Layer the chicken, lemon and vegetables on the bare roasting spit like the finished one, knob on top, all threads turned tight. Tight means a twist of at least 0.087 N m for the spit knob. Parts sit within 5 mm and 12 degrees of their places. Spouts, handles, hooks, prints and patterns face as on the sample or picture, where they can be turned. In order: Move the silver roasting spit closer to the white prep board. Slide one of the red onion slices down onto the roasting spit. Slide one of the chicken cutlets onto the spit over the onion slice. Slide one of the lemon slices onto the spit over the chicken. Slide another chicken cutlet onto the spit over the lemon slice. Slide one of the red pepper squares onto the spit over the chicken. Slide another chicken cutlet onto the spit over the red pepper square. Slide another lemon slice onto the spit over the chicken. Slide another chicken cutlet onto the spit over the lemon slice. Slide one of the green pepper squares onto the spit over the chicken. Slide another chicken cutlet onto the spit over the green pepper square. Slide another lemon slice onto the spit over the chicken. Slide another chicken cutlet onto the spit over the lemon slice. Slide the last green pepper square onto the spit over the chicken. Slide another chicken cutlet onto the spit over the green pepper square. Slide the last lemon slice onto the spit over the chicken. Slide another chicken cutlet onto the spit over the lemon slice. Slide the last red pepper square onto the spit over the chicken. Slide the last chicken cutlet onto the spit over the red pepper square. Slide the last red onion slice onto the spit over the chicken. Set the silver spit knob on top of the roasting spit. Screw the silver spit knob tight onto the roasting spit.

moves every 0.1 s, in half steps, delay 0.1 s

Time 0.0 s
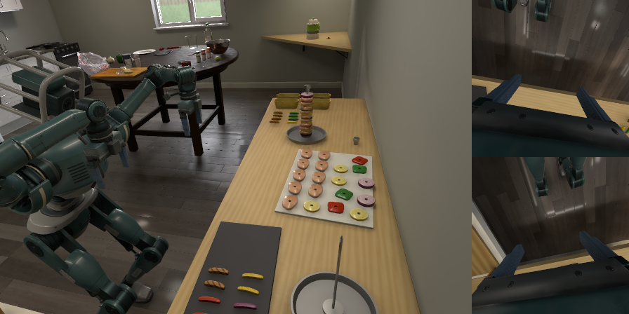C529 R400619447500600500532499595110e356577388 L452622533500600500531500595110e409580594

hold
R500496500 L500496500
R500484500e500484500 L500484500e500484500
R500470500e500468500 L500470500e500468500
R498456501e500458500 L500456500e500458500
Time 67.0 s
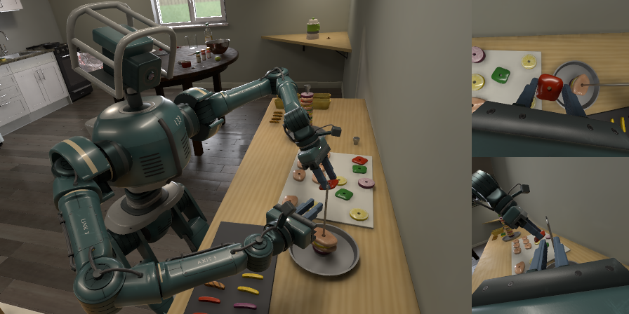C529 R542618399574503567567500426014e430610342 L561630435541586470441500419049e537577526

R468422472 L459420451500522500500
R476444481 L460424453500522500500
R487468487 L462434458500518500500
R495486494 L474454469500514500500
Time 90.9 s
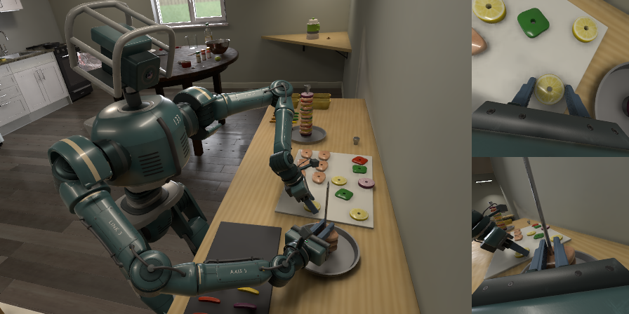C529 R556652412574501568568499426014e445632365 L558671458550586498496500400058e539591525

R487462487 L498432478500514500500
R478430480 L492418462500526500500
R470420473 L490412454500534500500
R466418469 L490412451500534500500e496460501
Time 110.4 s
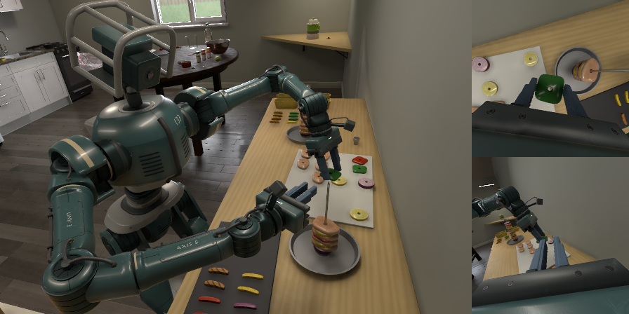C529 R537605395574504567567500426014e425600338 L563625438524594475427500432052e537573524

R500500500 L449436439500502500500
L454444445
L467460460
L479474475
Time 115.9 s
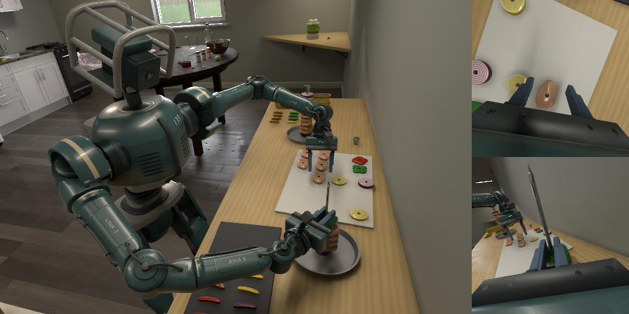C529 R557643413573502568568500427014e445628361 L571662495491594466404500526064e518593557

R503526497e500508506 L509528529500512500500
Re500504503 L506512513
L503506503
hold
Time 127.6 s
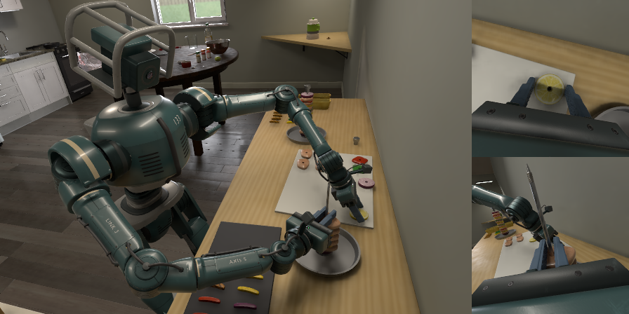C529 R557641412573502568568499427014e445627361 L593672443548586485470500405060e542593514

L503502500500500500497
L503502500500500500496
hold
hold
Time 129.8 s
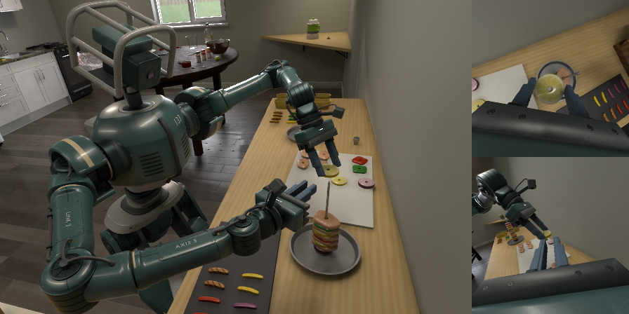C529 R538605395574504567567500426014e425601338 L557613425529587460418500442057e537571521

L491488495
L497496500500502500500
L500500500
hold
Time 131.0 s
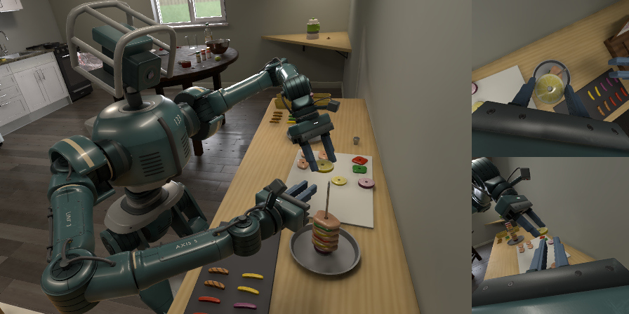C529 R538605395574503567567500426014e425602338 L554609423527587458416500446057e537569520

hold
hold
L500502482
L502502462
L503502448
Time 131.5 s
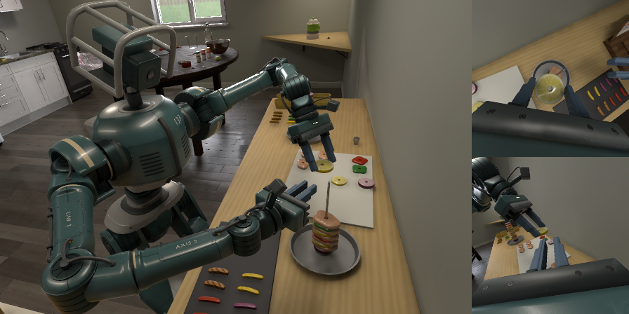C529 R538605395574503567567500426014e425602338 L553609420527587458416500446057e538568517

L503502445
L502506456
L501510470
R500500500 L500514484
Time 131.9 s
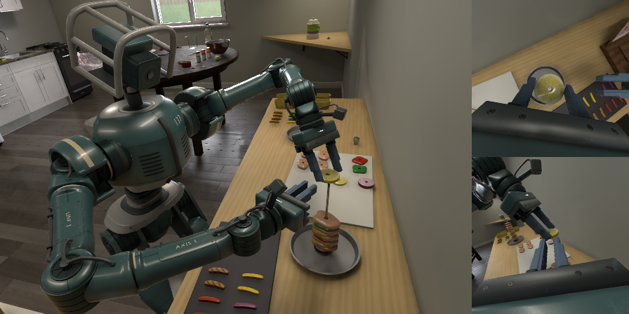C529 R538605395574503567567500426014e425602338 L554610411527587458416500446057e539567508

L499514496
hold
L501502502
hold
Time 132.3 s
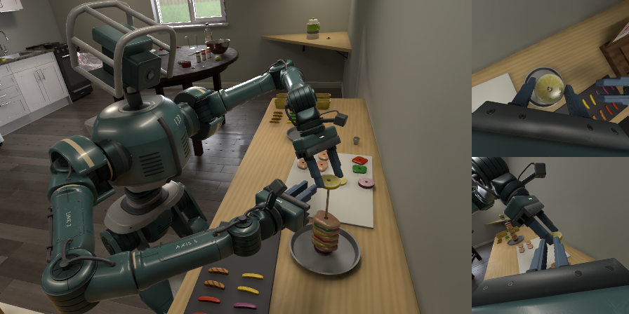C529 R538605395574503567567500426014e425602338 L554612409527587458416500446057e539568507

hold
L500502500500500500510
L500504500500500500508
hold
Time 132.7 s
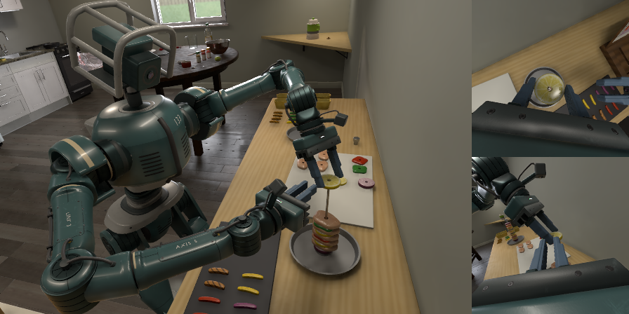C529 R538605395574503567567500426014e425602338 L554612409527587458416500446061e539568507

L501496502
L500478503
L501462507
L506464529500506500500e492488528
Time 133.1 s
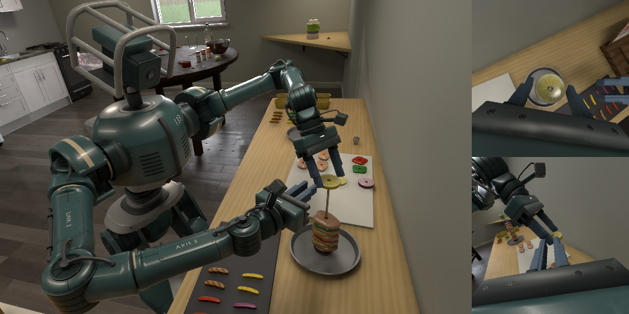C529 R538605395574503567567500426014e425602338 L554611409527587458416500446065e539568507

R503500503 L514480554501512502500
R518498519 L520504577504516502500
R538498533 L525526592504520502500
R557498552 L523544596504522502500
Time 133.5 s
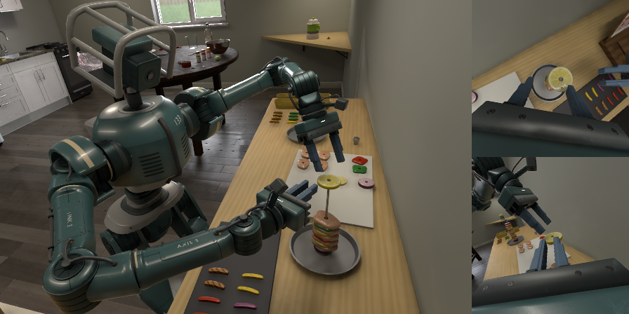C529 R539605396574503567567500426014e427602339 L557606420523587457412500453065e538569517

R566498560e569492539 L522552591504522502500
R563502559 L522556591504522502500
R554510549 L523558590504522502500
R536526530 L523558590504524502500
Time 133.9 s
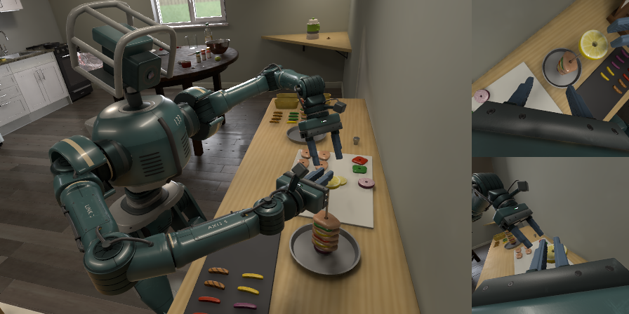C529 R554605409574503568568500426014e444602349 L562619443514589456405500470065e532582540

R516538513 L521556590506524500500
R504550502 L521556590506522500500
R500562500 L522558591506522500500
R500586500 L525556592506522500500
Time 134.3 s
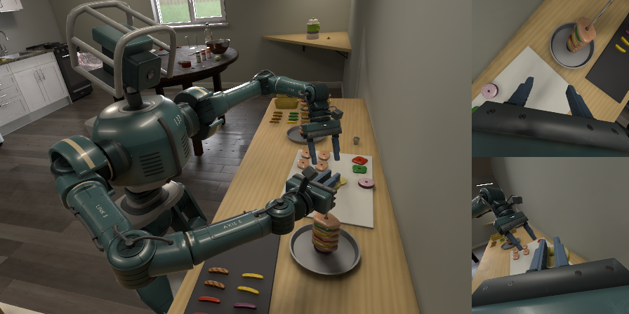C529 R557613412574503568568500426014e446609353 L567631463506590457401500487065e524589551

R500602500 L526556590506522500500
R499598498 L523556590506522500500
R499584498 L525558592504522499500
R500562500 L525558592504522499500
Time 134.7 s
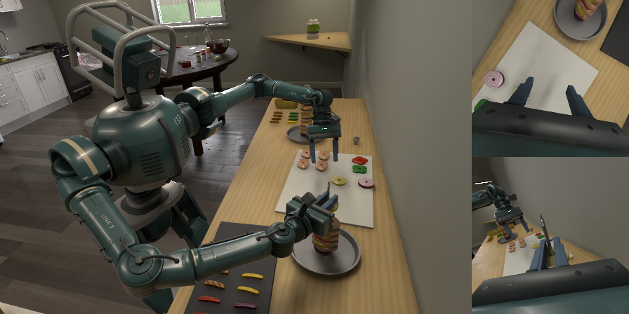C529 R557632412574503568568500426014e445623358 L571643483499592460400500503065e518592557

R500542500e499518511 L523556590504522499500
R500524500e501506504 L525558592504524499500
L525556592504524499500
L522554586504522499500
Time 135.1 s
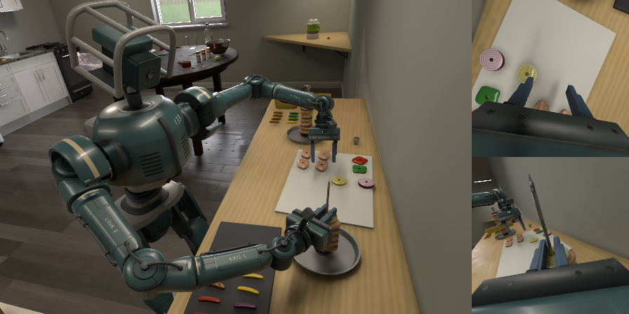C529 R557639412574503568568500426014e445625359 L576654501493593463402500518065e516593559

L520550580504518499500
L516536557503514497500
L511522535503510497500
L504510515
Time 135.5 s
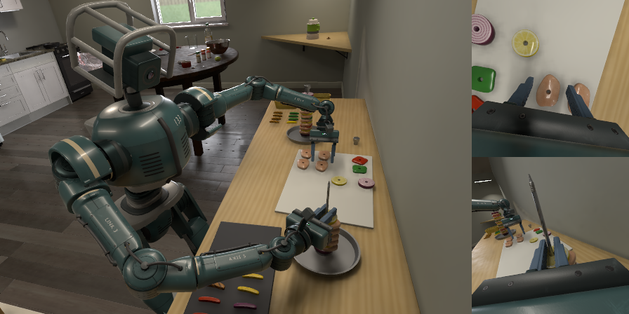C529 R557639412574503568568500426014e445625359 L579664518489594467405500531065e517593558

hold
hold
L502500499
hold
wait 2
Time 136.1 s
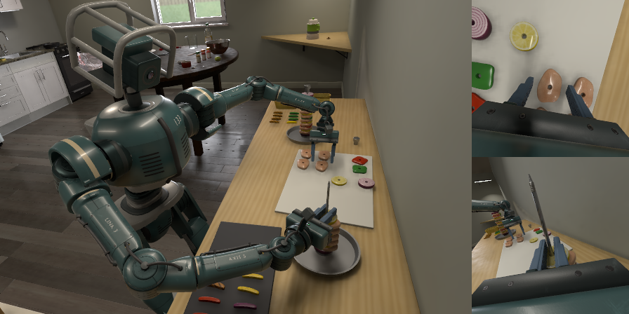C529 R557639412574503568568500426014e445625359 L580666519489594468406500533065e517594558

L501516502500496500497
L500532503500494500496
L500534503
L501526502500498500497
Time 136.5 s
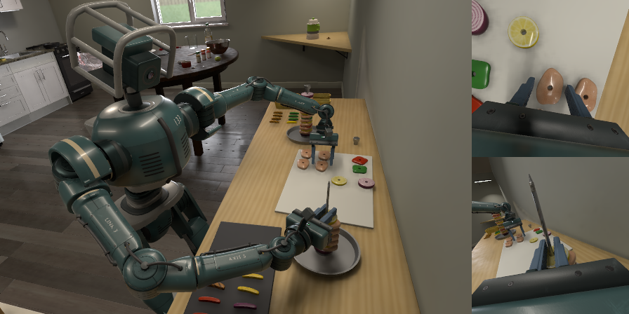C529 R557639412574503568568500426014e445625359 L580670520490594467405500531061e518594558

hold
L500504500500500500497
hold
L500502500500500500497
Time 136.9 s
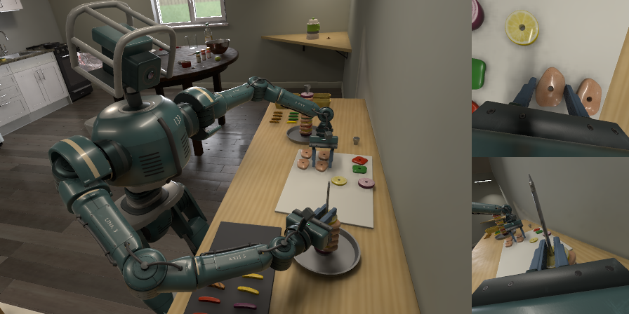C529 R557639412574503568568500426014e445625359 L580672520490594467405500531055e518594557

hold
L500502500500500500497
hold
R499502498
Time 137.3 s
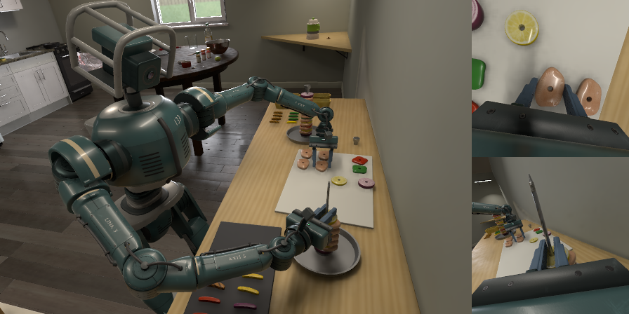C529 R557639412574503568568500426014e445625359 L580672520490594467405501530051e518594557

R495484494
R487460487 L500498500
R471434472 L500480497500500500496
R455422459 L498458491500498500509
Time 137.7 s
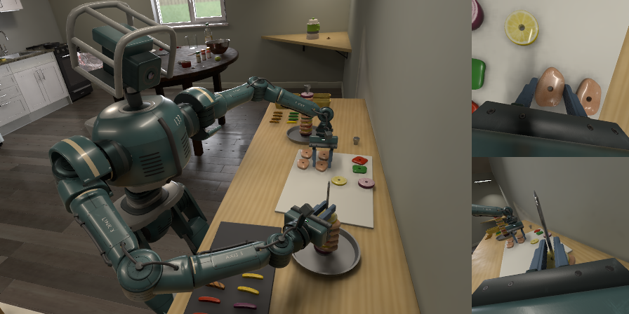C529 R555633410574504567568500426014e444622356 L580672520490594467405500531051e518594557

R447418453 L490448472500490500500
R446418454 L483446449500482500500
R450420456 L478444430501476502500
R457430461 L476440421498474501500
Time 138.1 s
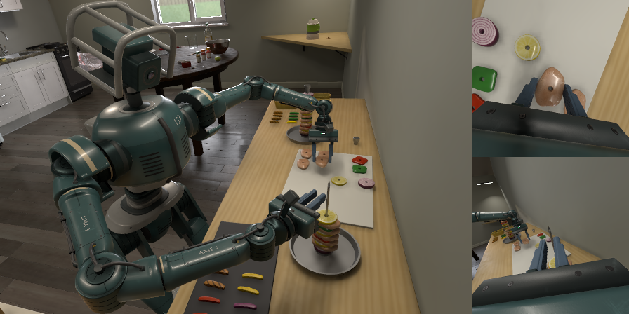C529 R544615400574504567567500426014e433611344 L578660512493594467402500521051e515593560

R467448470 L473440415498474501500
R479468481 L472442417500472500500
R491486492 L472444414500472500500
L472444414498472501500
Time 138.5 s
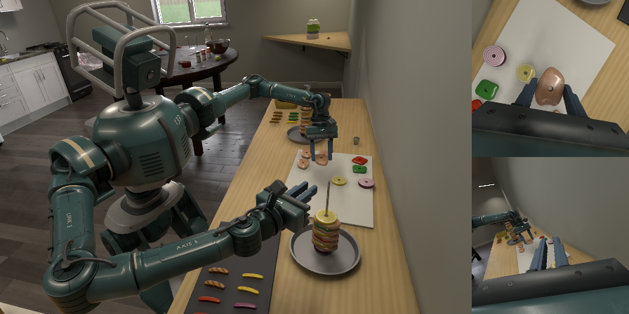C529 R538605395574504567567500426014e425602338 L571646491501594466400501498051e515592560

R500500500 L473444415498472501500
L472446417500472500500
L471448412501472502500
L472450414500472503500e538480455
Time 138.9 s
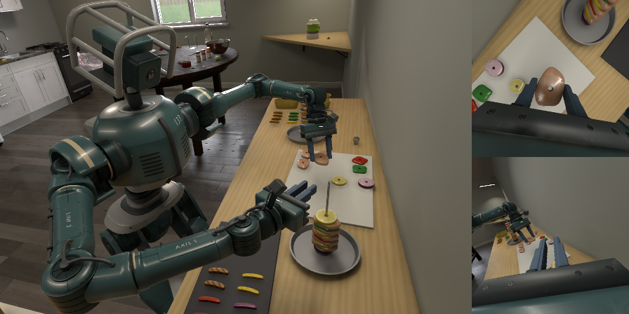C529 R537605395574503567567500426014e425602338 L565634472508594467403500478051e522591554

L472450414498470501500e541476450
L472450414500472500500e544474440
L471452412500472500500e543468433
L471452412500472500500
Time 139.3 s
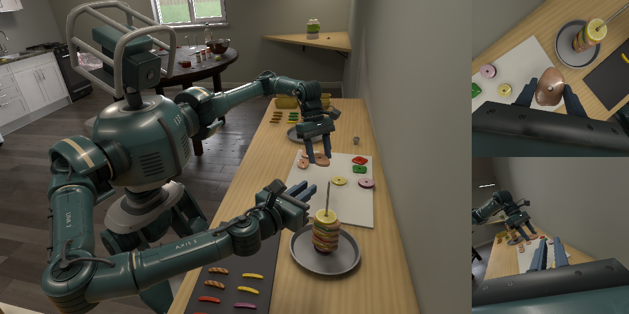C529 R538605395574503567567500426014e425602338 L559623453514594469409500458051e531584541

L469454411499472498500
L471456412500472500500
L472458417498474501500
L475462424498476501500
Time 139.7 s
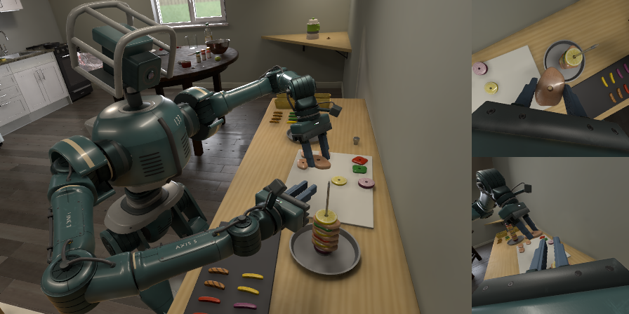C529 R538605395574503567567500426014e425602338 L553613434520594473420500440051e539577522

L482474444499482498500
L489484465499488498500
L496494485
L499498496
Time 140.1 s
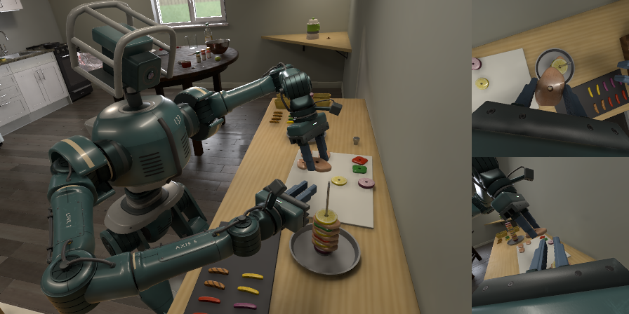C529 R538605395574503567567500426014e425602338 L550609425524594474426500432051e540573512

L500500500
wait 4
L505500481e500490482
L508500460
L512502443
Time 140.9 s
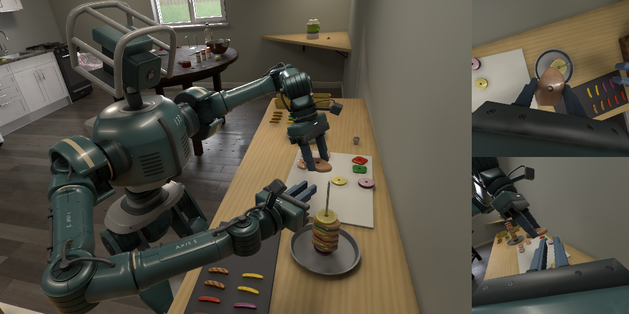C529 R538605395574503567567500426014e425602338 L551609424523594474426500433051e540572511

L514504439
L513506450500500500500
L509510467
L504512483
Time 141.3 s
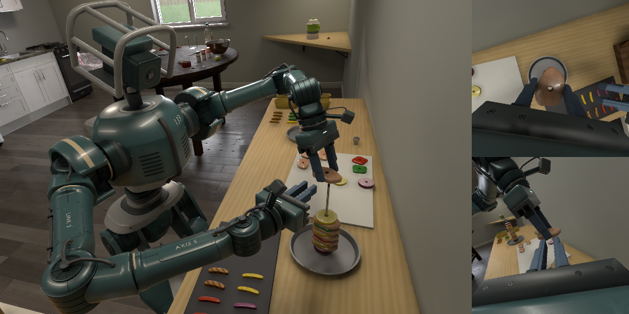C529 R538605395574503567567500426014e425602338 L554610412523594475426500433051e541571499

L500514494
hold
hold
hold
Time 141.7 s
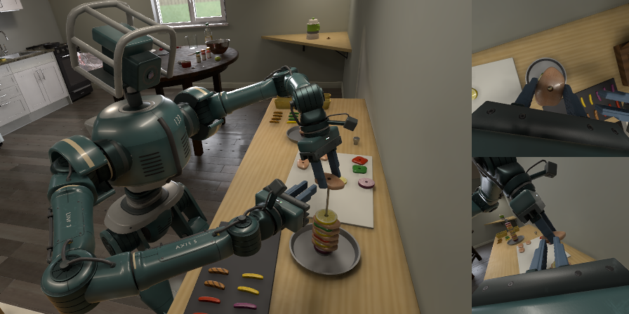C529 R538605395574503567567500426014e425602338 L554613409523594474426500433051e541572497

L500502500500500500515
hold
hold
L500498500
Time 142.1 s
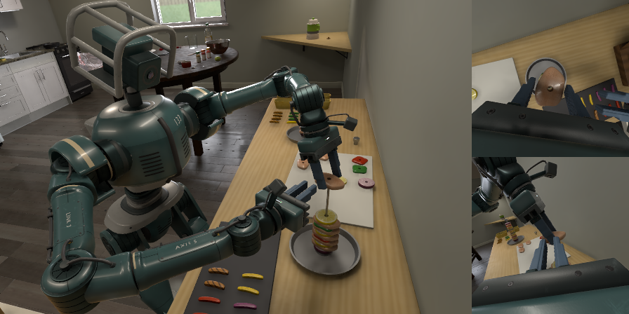C529 R538605395574503567567500426014e425602338 L554613409523594474426500433066e541572497

L501480502
L505462506500498500500
L515464524500490500500
R504500502 L528474542499478498500
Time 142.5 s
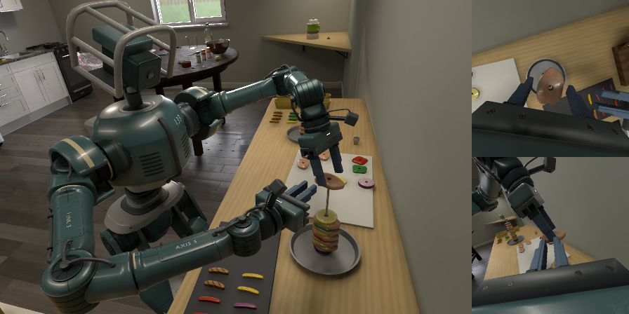C529 R538605395574503567567500426014e425602338 L555608411524594475427500432066e540570499

R521498519 L540486557499470498500
R539496538 L547492568499466498500
R559498555e565490531 L549500571497464497500e496500551
R568500563 L548506569497464497500e494502549
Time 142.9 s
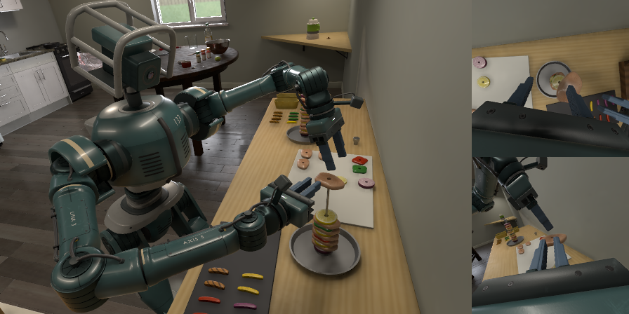C529 R544604400574503568568500426014e434601342 L564605424530593480445500417066e540570509

R564504558 L548512569500464497500
R553512547 L548520569500464497500
R532528528 L545528566500464497500
R512544511 L542532566500464497500
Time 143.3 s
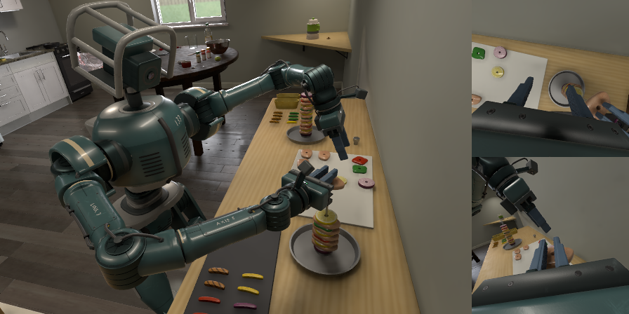C529 R555606411574503568568500426014e444602350 L573607437536592487466500406066e539572516

R503558500 L540536563499464496500
R502586499 L541544562499464496500
R502604499 L543550558500464497500
R502610499 L540550557500464497500
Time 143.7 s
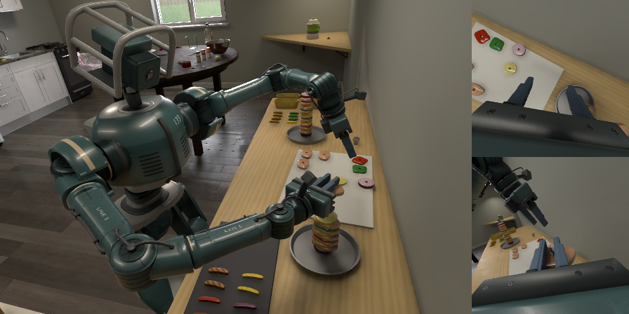C529 R557618412574502568568499426014e445614354 L582617453541591498496500400066e538578525

R502602499 L540550560500464497500e495512519
R502582499 L540550557500464497500
R502564499 L539548556500464497500
R502552499 L538552557502464499500
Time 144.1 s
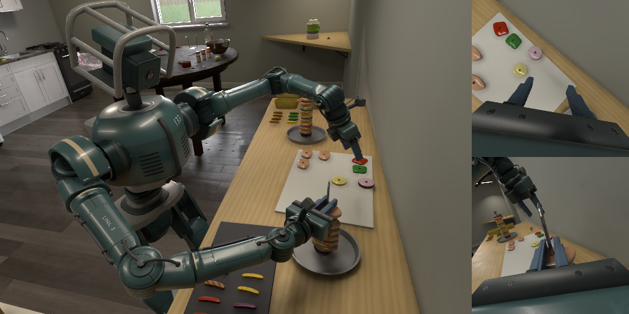C529 R557632412574502568568500426014e445622357 L590626465542590508521500402066e537580528

R502536499 L538552557502464499500
L538552557502464496500
L539550556502464496500
L539552556502464499500
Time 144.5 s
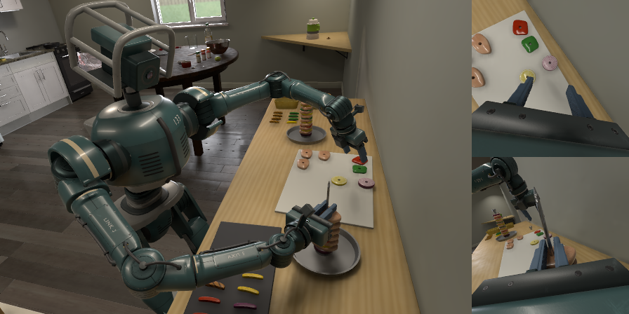C529 R557635412574502568568499426014e445625359 L598638479539589522549500413066e537585530

L538552557502464499500
L538552557503464497500
L538552557503466497500
L536552556502466499500
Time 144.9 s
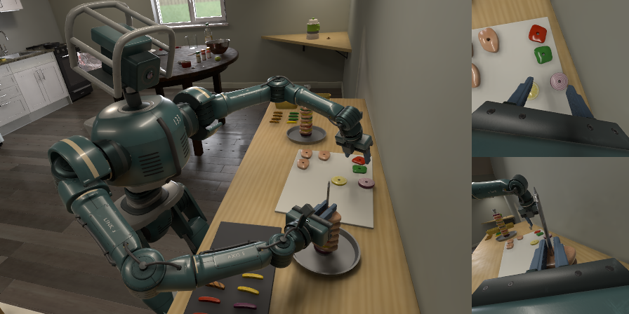C529 R557635412574502568568499426014e445625359 L605649492533588534571500430066e538589528

L538552557502464499500
L538552554503464497500e513516468
L532548551503466497500
L530542545502470499500
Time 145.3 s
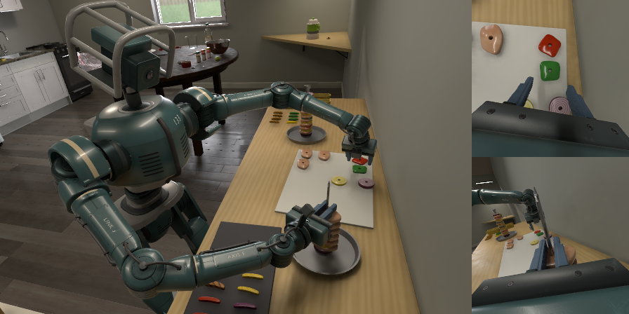C529 R557635412574502568568499426014e445625359 L613660505524587543587500451066e541593521

L523534533503478500500
L517522520503488500500
L509510508500494500500
hold
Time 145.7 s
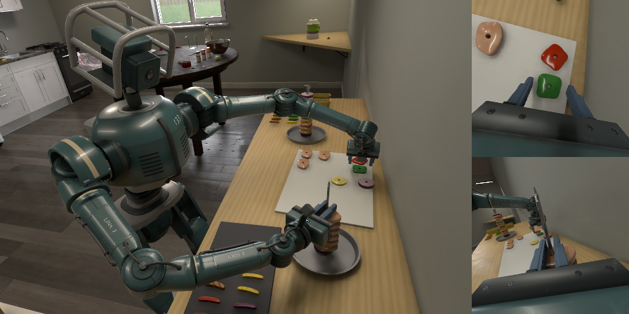C529 R557635412574502568568499426014e445625359 L616665512518586547594500465066e542597516

L503504500
hold
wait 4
L506506498
hold
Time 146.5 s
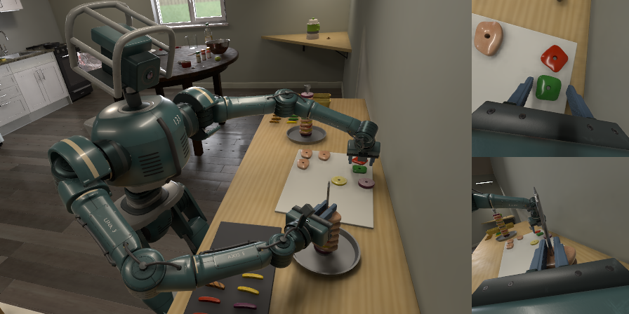C529 R557635412574502568568499426014e445625359 L616665512518587547594500465066e542597515

hold
L504504499
hold
L503504497500500500497
L500516500
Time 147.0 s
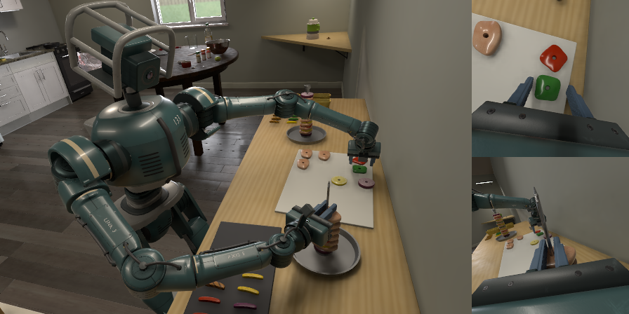C529 R557635412574502568568499426014e445625359 L617666512518587547594500465066e542597515

L500530503
L500534503501500502497
L503530500
L503518500500500500497
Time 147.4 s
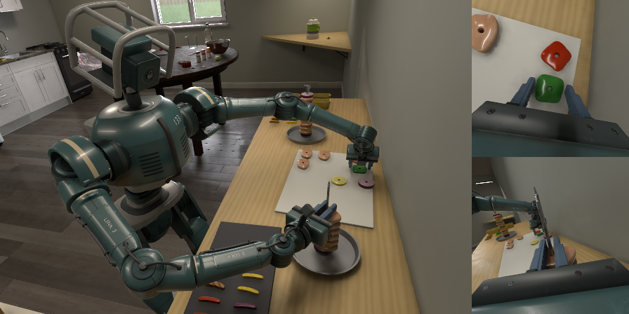C529 R557635412574502568568499426014e445625359 L616671512517586547594500465060e542600514

hold
L503506500
hold
L503506500500500500497
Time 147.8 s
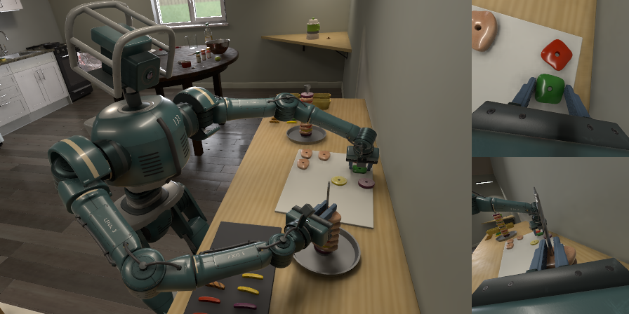C529 R557635412574502568568499426014e445625359 L616672512518586547594500465057e542600514

L503506500500500500496
hold
hold
R500514497 L503484497
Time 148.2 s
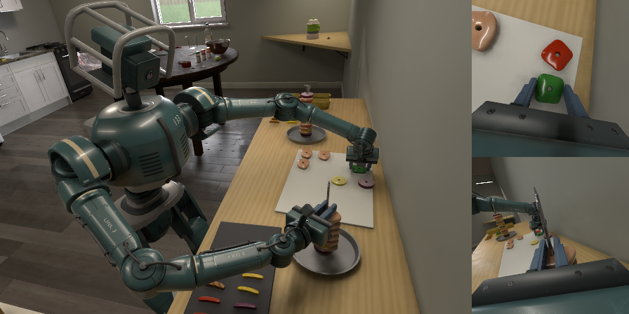C529 R557635412574502568568499426014e445625359 L616672512518586547594500465053e542600514

R498494494 L499462493500504500500
R490470488 L487454482500514500500
R476444478 L475454467500526500500
R463434468e467450452 L468456456500532500500
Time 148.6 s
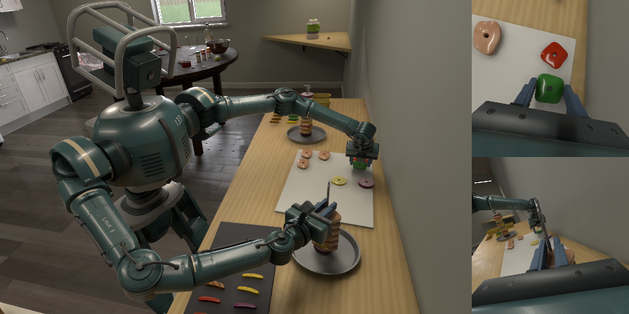C529 R556631411574503567568500426014e444622356 L614664509521586546591500458053e541596519

R455434459e459446448 L467460452500534500500
R450432456 L464462451501536502500
R450432456 L463462450501536502500
R454436460 L465462449500534500500
